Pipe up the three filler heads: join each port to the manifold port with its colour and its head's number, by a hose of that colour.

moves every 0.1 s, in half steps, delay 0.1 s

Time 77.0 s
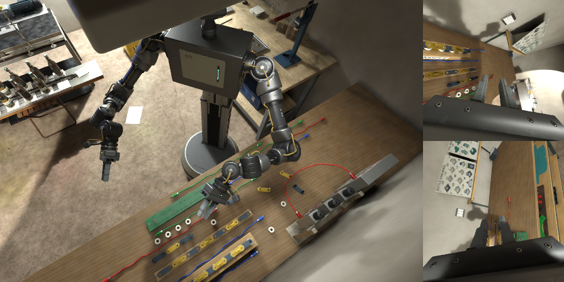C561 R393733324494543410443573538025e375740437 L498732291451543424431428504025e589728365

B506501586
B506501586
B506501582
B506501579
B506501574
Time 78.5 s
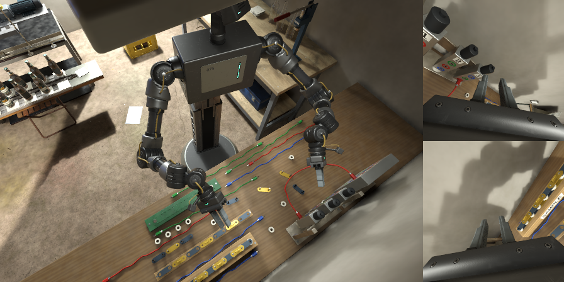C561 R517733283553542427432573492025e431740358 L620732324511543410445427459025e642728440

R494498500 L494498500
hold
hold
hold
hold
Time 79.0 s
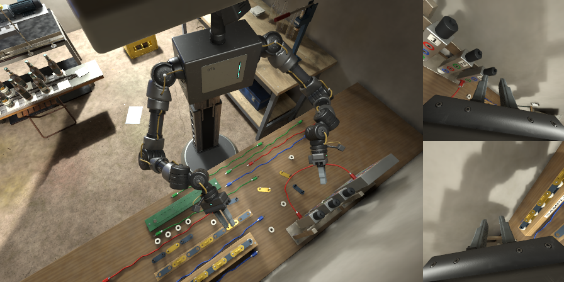C561 R520732283555542428432573491025e433740357 L622732326513543410446428458025e642728442

R480518496505508506500 L491520503503494499500 B500500500
R459540491509514511500 L477540505507488498503
R436562484514522517500 L462564509511480497500
R424572480517526520500 L456568507514476496505
R418580480518530522500 L453578508514474494500
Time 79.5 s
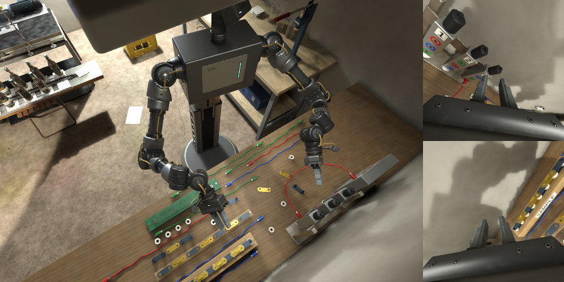C561 R514738282547549426427569499025e432740358 L619738327519546413448430452025e639732441

R417580482518530522500 L455578509514474494500e469518473
R419580485517530524500 L456580513514476496500e474506469
R419578485517530524500 L455578515514476496504e472500462
R418578487517530524500 L453580517516474497500e465504458
R417578491518530522500 L448580517518474497500
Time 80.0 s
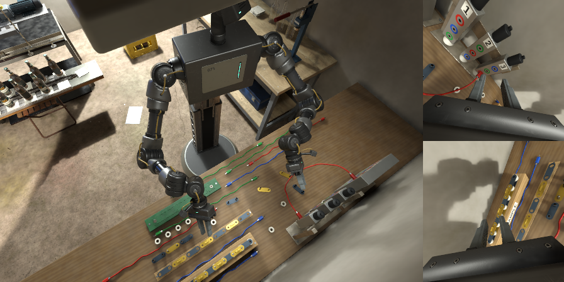C561 R495757278519565427419553526025e430742359 L608756330537554425457438434034e631736434

R416578494518530522500 L447580523518474495500
R415578498518530522500 L445580529520474496500
R415578503518530522500 L441580534521474498500
R414578506518530522500 L439580540523474499503
R415578509518530522500 L436578545523476499500
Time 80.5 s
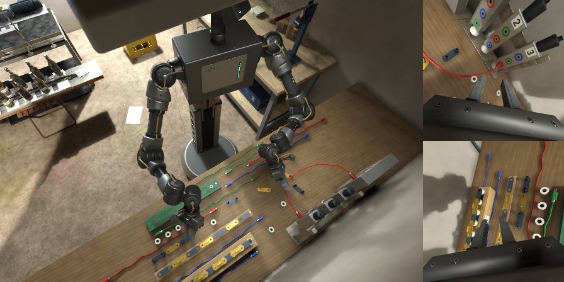C561 R476775276489576436421533552025e430743360 L596775335553563443471450418034e618741425

R414576513518530522500e499496496 L434578549523476499500
R415574515516528522500 L431576552525476500500
R416570520516528522500 L433574554527476500500
R419570523516528522500 L431572558527476502500
R421568523517528520500 L431570560527476502500
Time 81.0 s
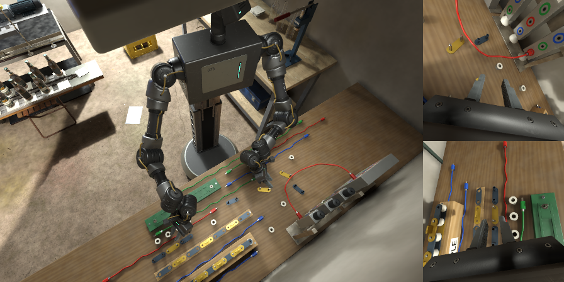C561 R456793279462580453432511572025e430743360 L581793346562571468488468406037e598750422

R424566522515526519500 L431568558525478501500
R428560521513524519500 L437562554525480501500
R444546518510518514500 L451548541518484502500
R462532513508512509500 L466534529512488502500
R481516507505506506500 L483518515506494500500
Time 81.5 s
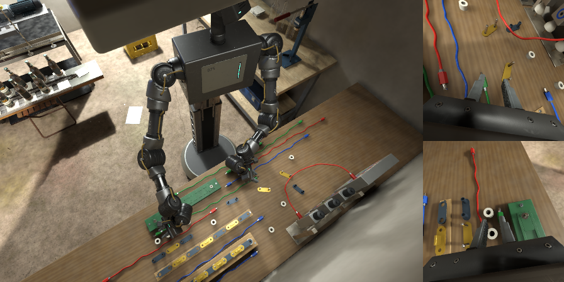C561 R439808284443577472448492585025e432742359 L566808359565576493505487401037e579756422

hold
hold
hold
hold
R494520500510500503500 L513518500510500503500
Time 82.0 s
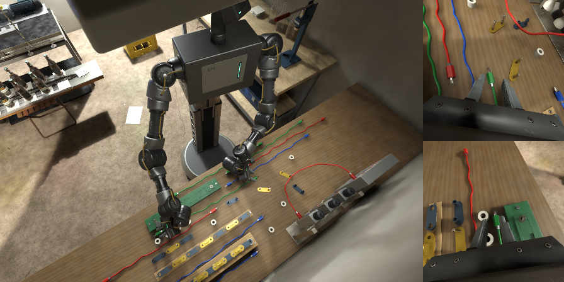C561 R436810285440576475450489586025e433741358 L564811361565576497508490401037e576756422

R485540500517502507500 L523536501520500504500
R485548502516502509500 L522548503520500504500
R489542503509500505500 L512544502
R495526503 L504530501
R497512503 L499512502500500500500
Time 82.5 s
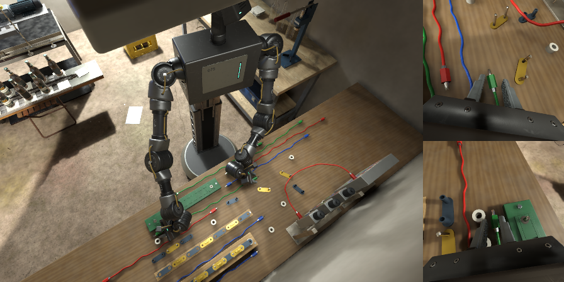C561 R434818285437575482452480585025e441739355 L567819361564577505508500400037e573756421

R499502502500500500500
hold
hold
R500502500500500500475
R499502502500500500500
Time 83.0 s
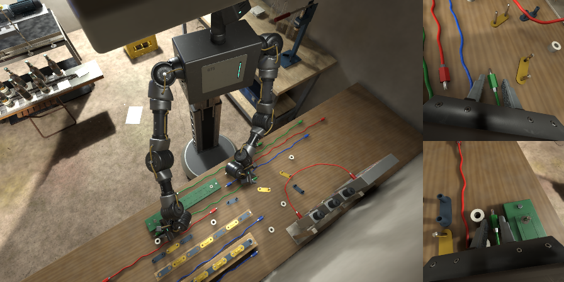C561 R434819285437575482452479585025e442739355 L567820361564577505508500400037e572756421

hold
hold
hold
L500500500500500500463
hold
hold
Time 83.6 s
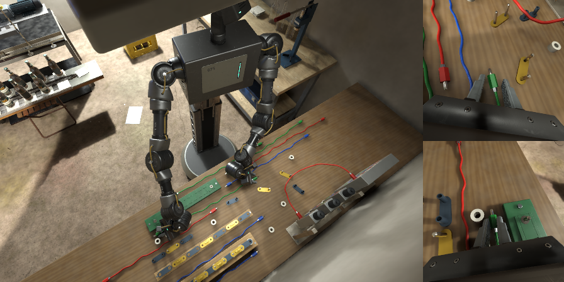C561 R434819285436575482452480585016e442739355 L567820361564577505508500400035e573756421

hold
hold
hold
hold
hold
R503470497497500497500e477496499 L502480501496500499500
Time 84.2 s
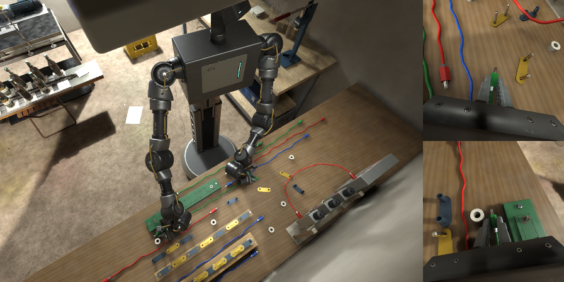C561 R434819285437575482451480585016e442739355 L567819361563577505508500400014e572756421

R506440495493500496500 L501458498492500498500
R511408491489498494500 L504436495488502498500
R520400490486496491500 L509430490486504498500
R539400483481488488500 L525426481482508498500
R560410477478480485500 L543426470480512498500
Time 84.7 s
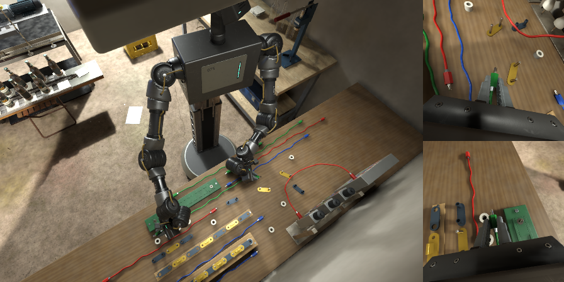C561 R437803284441577475449488585016e434740357 L567808360564577498506492401014e578756422

R577424474476474484500 L557432459480518498500
R586436473476472484500 L562438457479520500500
R590444474474470483500 L564444455479522500500
R589452478474468481500 L564448455479522500500
R590452482477466480500e475478488 L566448456479524500500
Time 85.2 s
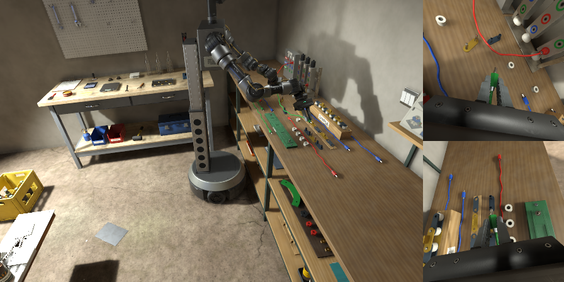C534 R638705591528576441405511470016e554659604 L628710736549574546583475450014e569670780

R552454577508464473500e502474471 L564446539491524479500
R546452582508464475500e502474471 L561444542491524479500
R539452587508464475500 L558444540491524479500
R531448590509464476500 L555442542489526479500
R526448593509462476500 L551440541489526479500
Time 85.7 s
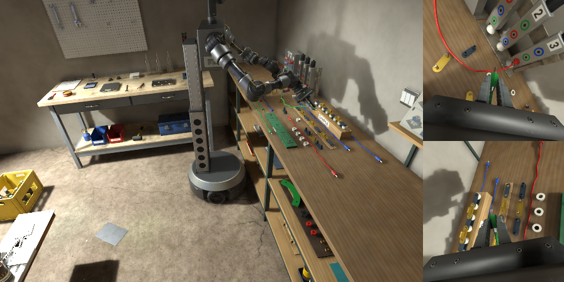C534 R649694610558569458422533447016e554654598 L643698745568567529567459438014e573664798

R518448596507462479500e498476476 L545440542489526479500
R512446597507460481500e500472476 L542438540489528477500e509442592
R507448600510460482500e501478482 L540440541489528477500e510426598
R505446600510460482500e500482486 L538438541489528477500
R501446603510460482500e501488492 L536438541489528477500
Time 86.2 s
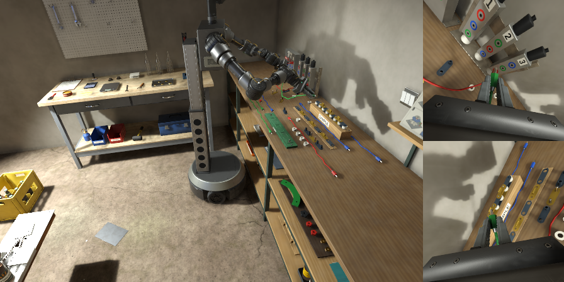C534 R653682633578561483448547429016e554649593 L653684755583556507544443430014e575652819

R498446599508462483500e503490493 L532438540489526477500
R498456581506468485500 L525448533491522481500
R499466559504476489500 L520462523494516487500
R500484530 L512480512497510492500
R502492512502494498500
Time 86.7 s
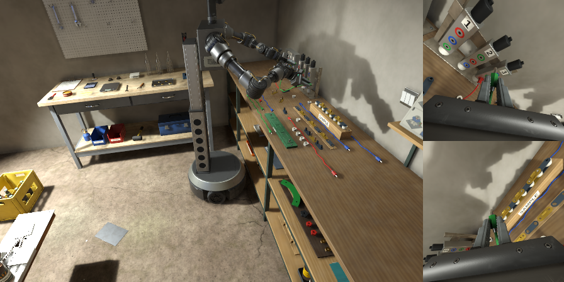C534 R653671652585551507473556421016e554647592 L659672762590543488522433429014e574637836

hold
hold
L498500500
hold
hold
R498500498
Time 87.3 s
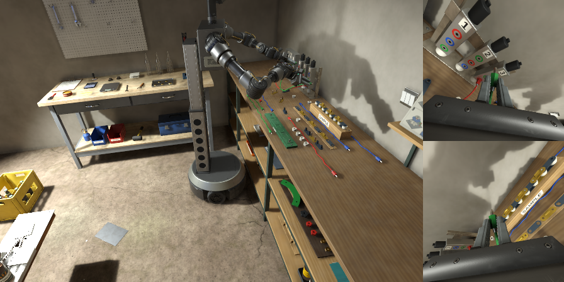C534 R653671653586551508474556421016e554647592 L660671762590542487521433429014e574636837

hold
hold
hold
B500500501
B501500511
B503500528
